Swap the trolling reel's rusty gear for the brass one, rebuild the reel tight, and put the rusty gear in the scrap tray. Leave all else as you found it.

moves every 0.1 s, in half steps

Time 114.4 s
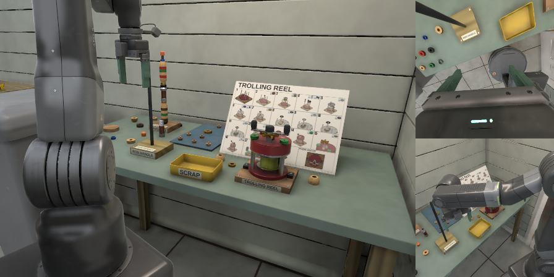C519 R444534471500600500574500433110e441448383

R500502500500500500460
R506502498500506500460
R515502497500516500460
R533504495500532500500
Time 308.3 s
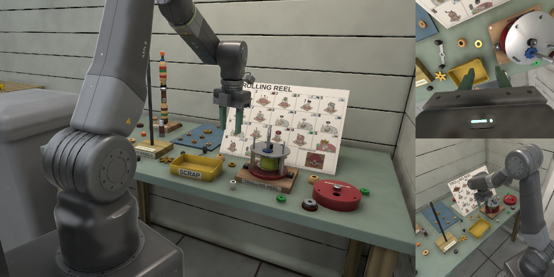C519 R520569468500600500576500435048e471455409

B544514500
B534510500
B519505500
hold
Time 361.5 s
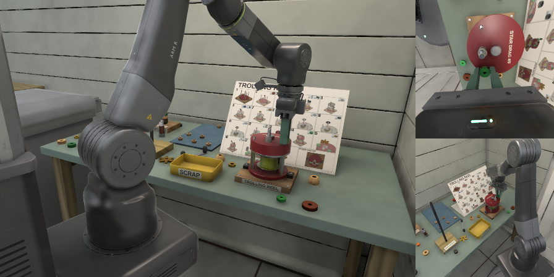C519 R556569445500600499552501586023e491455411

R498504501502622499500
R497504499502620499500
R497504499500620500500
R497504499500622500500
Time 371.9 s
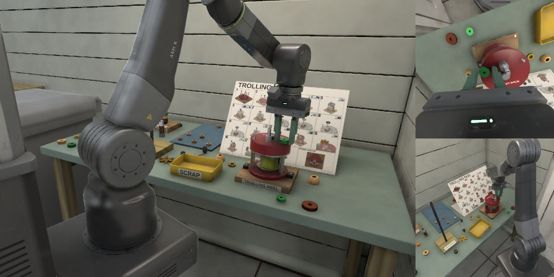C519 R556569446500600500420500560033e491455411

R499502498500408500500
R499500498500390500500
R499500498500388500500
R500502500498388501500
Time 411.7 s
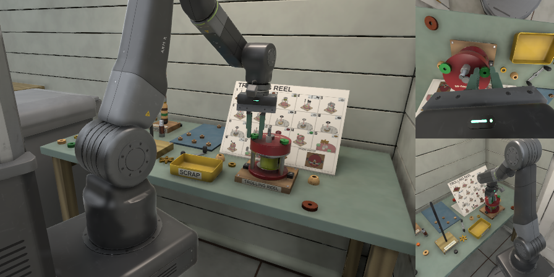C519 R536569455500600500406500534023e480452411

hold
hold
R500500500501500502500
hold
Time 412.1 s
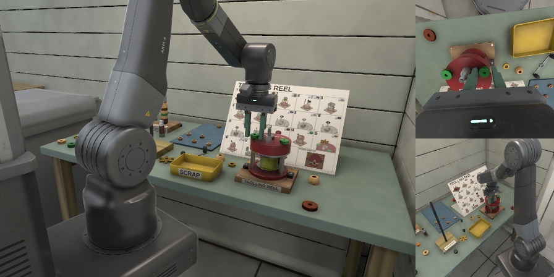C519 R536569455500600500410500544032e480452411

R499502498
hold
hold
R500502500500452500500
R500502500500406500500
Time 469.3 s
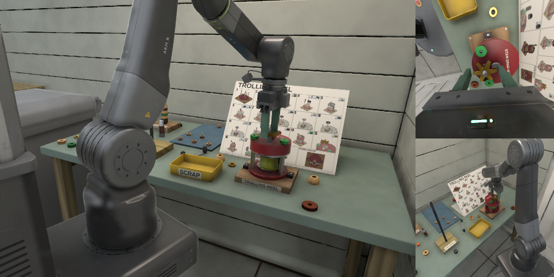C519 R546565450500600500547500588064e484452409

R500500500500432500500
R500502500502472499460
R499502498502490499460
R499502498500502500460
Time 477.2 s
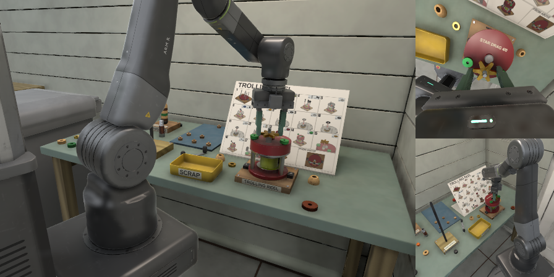C519 R546565450500600500600500492053e484452409

R499502498499598498500
R499502498499562498500
hold
hold
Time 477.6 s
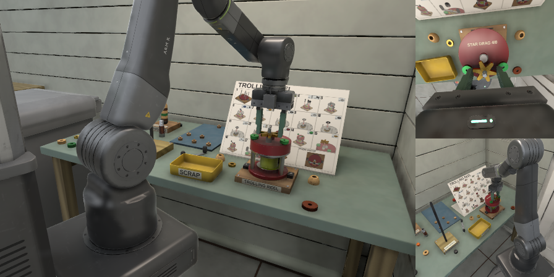C519 R546565450500600500590500456053e484452409

hold
R499502498499544498500
R499502498499586498500
R499502498499602498500
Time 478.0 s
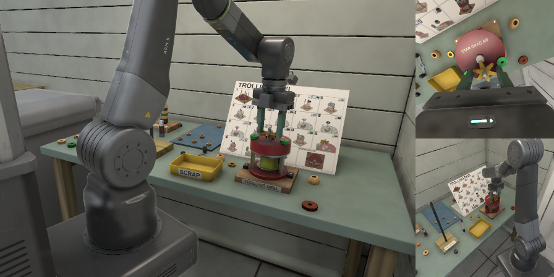C519 R546566450500600500572500431053e484452409

R499502498499596498500
R499502498500560500500
R499502498498522501500
hold
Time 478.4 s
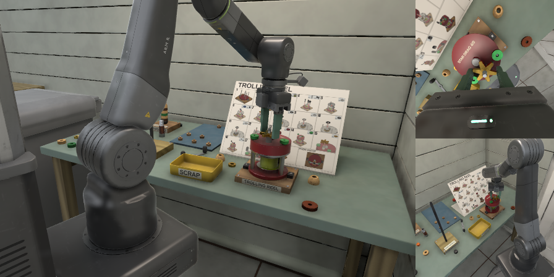C519 R546566450500600500535500406053e484452409

hold
R499502498500544500500
R499502498500588500500
R497502499500604500500
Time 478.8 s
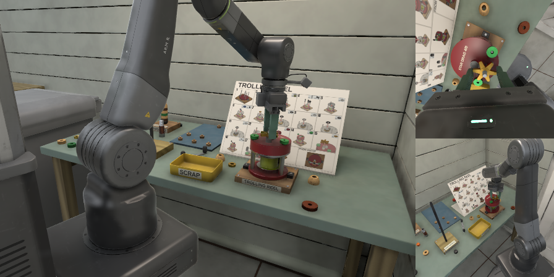C519 R546566450500600500495500400053e484452409

R497502499500598500500
R497502499500564500500
R499502498500526500490
R501502497500508500490
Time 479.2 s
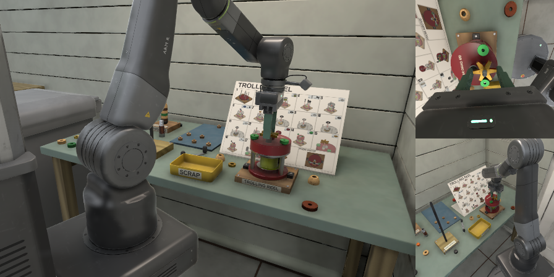C519 R546566450500600500461500408054e483452409

R501502497500504500490
hold
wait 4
R501502497500532500500
R501502497500562500500
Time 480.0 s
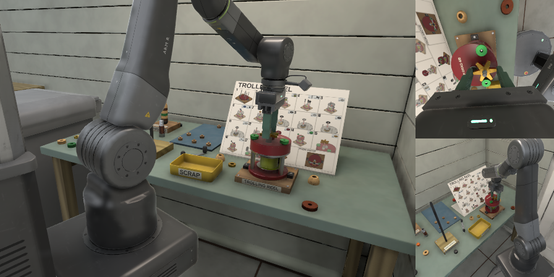C519 R546566450500600500453500411055e484452409

R499502498500574500500
R499502498500568500500
R499502498500542500490
R499502498500516500490
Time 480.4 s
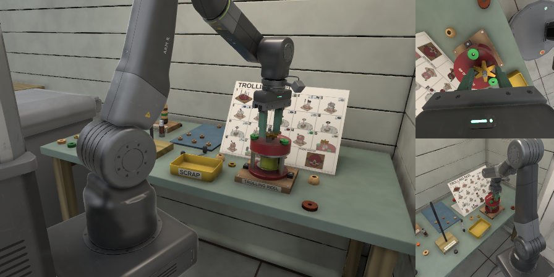C519 R546566450500600500419500441049e484452409

R499502498500502500490
R499502498500502500490
R499502498500502500490
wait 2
R499502498500502500517
hold
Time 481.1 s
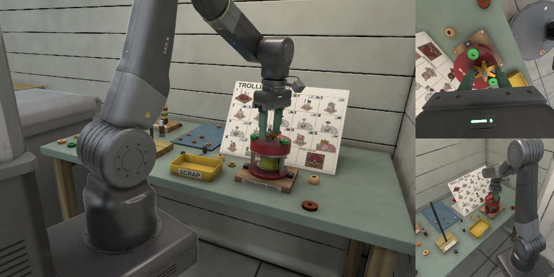C519 R546566450500600500420500440048e484452409

hold
hold
R500500500
hold
R500494500
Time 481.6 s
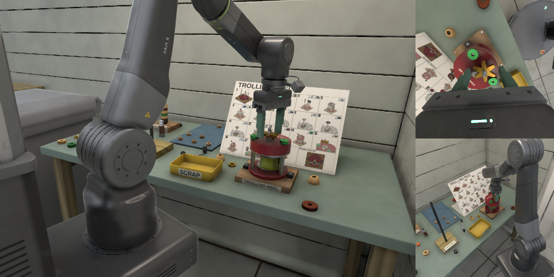C519 R546566450500600500419500441065e484452409

R500484500
R499472498500500500470
R499464498
R493470504500496500500
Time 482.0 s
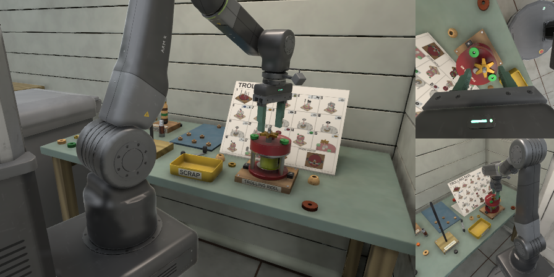C519 R546560450500600500419500441052e481451407

R485484513500486500500
R469498526500472500500
R450512541500460500500
R435522554500452500500
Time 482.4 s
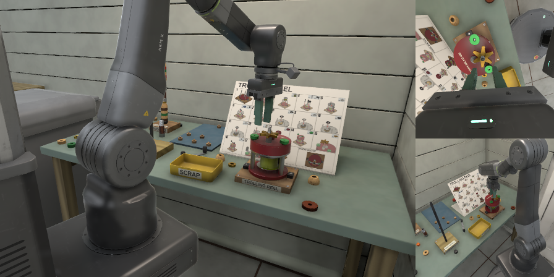C519 R540558455500600500432500426035e478450407

R425530560500448500500
R420534564500446500500
R420536564500446500500
R422536563500446500500
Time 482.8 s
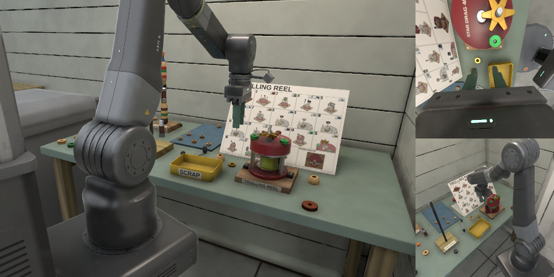C519 R523565469501600500467500406035e474451414

R422536563501448502500
R422538563501448502500
R423542561501446502500
R423546561500446500500
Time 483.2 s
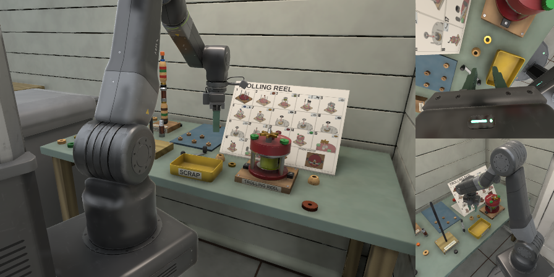C519 R506573483500600500507500400035e469454423

R425548560500444500500
R433550555501446502500
R445554544501450502500
R462548530501460502500
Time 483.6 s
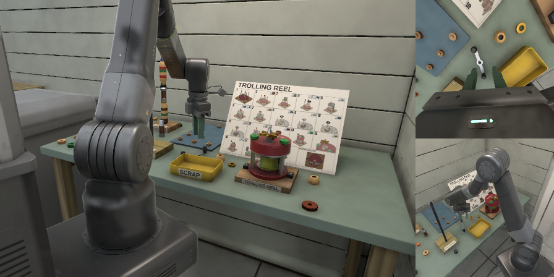C519 R491584495500600500546500411035e465460435

R481536515500474500500
R493522504500486500500
hold
hold
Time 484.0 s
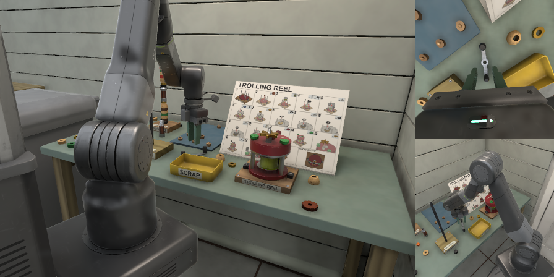C519 R488589497500600499557499418035e464463440

hold
R502502499
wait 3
R500510500
R500520500501498502500
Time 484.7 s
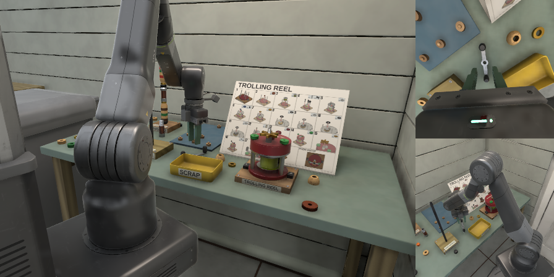C519 R489590497500600500557500418035e464463440

R499534498500496500500
R501546497500496500500
R500548500
R502542499
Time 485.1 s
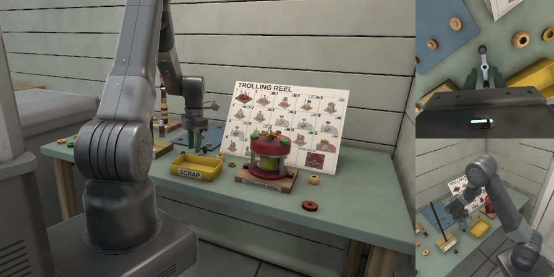C519 R489599497500600500559500419035e465467446

R499532498
R499522498
hold
hold
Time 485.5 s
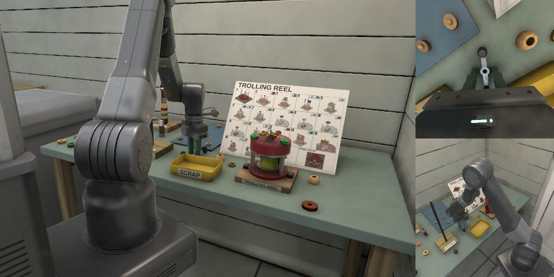C519 R489603497500600500559500419035e465469449

R501502497500500500465
hold
R500502500
R500500500
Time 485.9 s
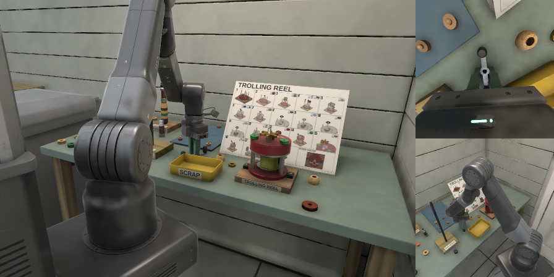C519 R489603497500600500559500419021e466469449

hold
hold
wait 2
R500490500
R500478500
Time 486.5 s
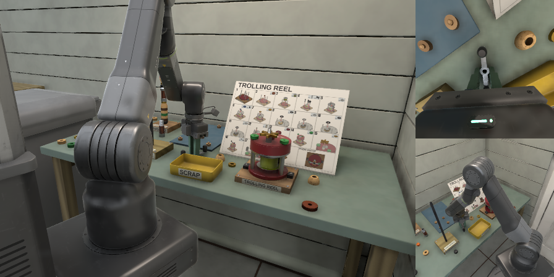C519 R489602497500600500559500419021e465469449

R499464498502496499500
R499452498500492500500
R501436497500482500500
R502422499500470500500
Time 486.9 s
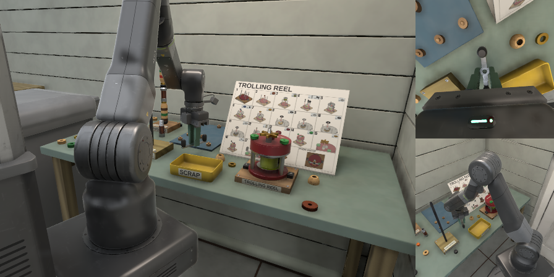C519 R489590497500600500567500426021e464463441

R502410499500462500500
R503402498500458500500
R507400493500454500500
R515400487500452500500
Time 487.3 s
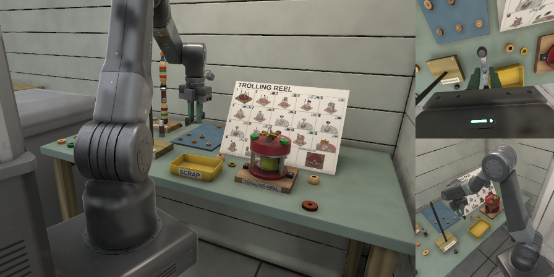C519 R490568496500600501587500452021e463456428

R526406478498448501500
R535412469497444499500
R548424460499442498500
R560434453500442500500
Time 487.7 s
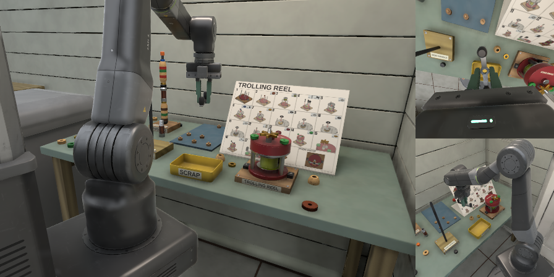C519 R499549488500600500600500492021e463450415

R568452444500444500500
R574466438500446500500
R577480436499450498500
R579492435499452498500
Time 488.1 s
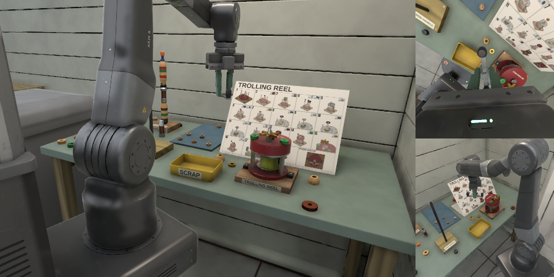C519 R515542475500600500595500531021e466448406

R581502434499454498500
R581506434499456498500
R579512435500454500500
R577520436500450500500
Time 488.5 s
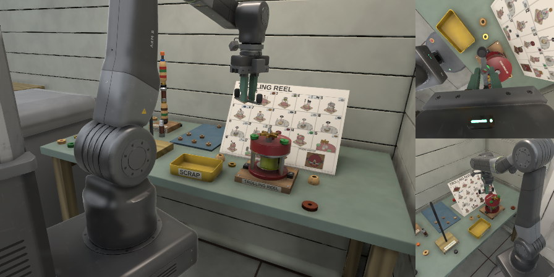C519 R532544461499600500579500561021e470448403

R574532438499448498500
R568544444499448498500
R551552461499452498500
R529556475499462498500
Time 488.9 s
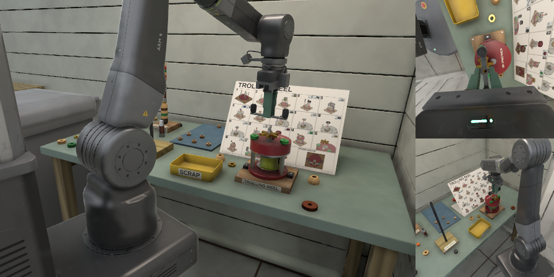C519 R545553450500600500551500586021e478450404

R511548488499478498500
R503536498500490500500
R498524501
R498518501
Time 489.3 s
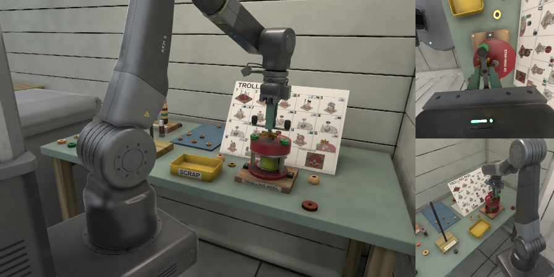C519 R546560450500600500545500589021e482451407

hold
R499504498
hold
hold
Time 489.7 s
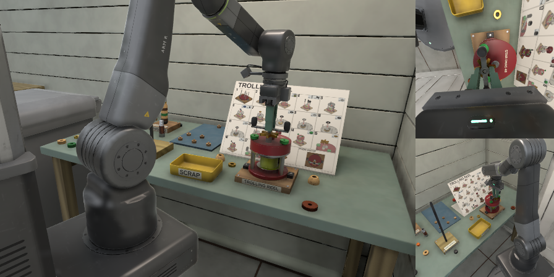C519 R546561450500600500545500589021e482451408

R500506500
R500510500
R500514500
R497512499
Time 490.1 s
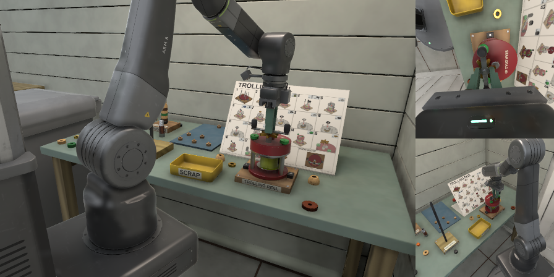C519 R546563450500600500545500589021e483452408

R497508499
hold
hold
R500502500500500500514
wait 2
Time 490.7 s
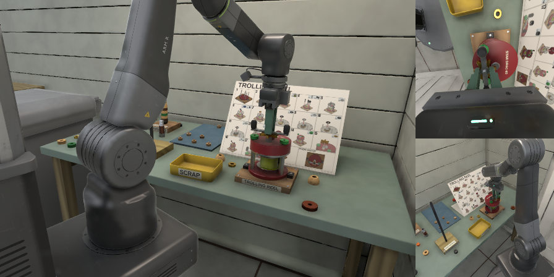C519 R546563450500600500545500589031e483452409

hold
hold
hold
R499496498
R499484498
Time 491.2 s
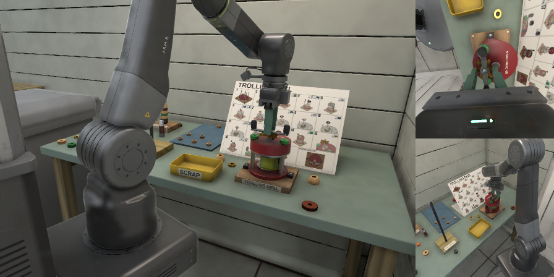C519 R546563450500600500545500589035e483452408

R500468500
R500456500
R496456501502502499500
R489468502500508500500
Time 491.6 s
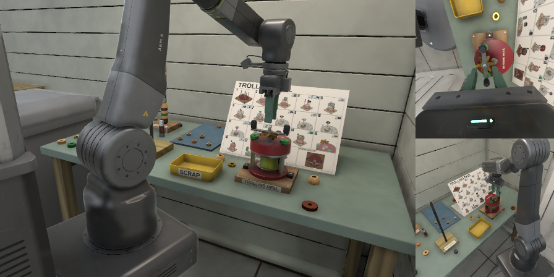C519 R546554450500600500546500589035e479450405

R471482510500518500500
R443494519500530500500
R419504526500538500500
R406516529500542500500
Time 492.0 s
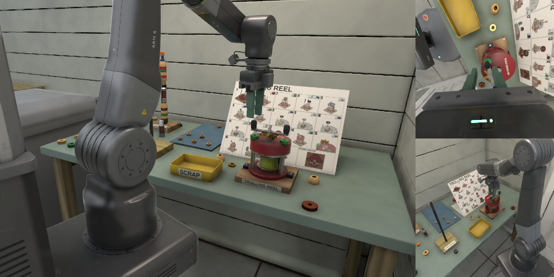C519 R532553454500600500566500575035e473448402

R400524531500542500500
R399528532501540502500
R400530531501540502500
R400530531501540502500
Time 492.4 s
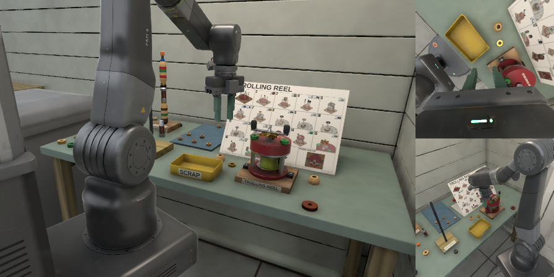C519 R510559461500600500586500552035e466447401

R401530533500538500500
R401532533500538500500
R401532533501540502500
R401532533501540502500
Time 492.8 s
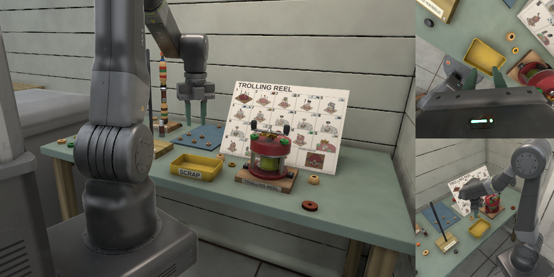C519 R489565468501600500597499524035e461447403

R401532533501538502500
R401532533501538502500
R401532533501538502500
R401532533501538502500
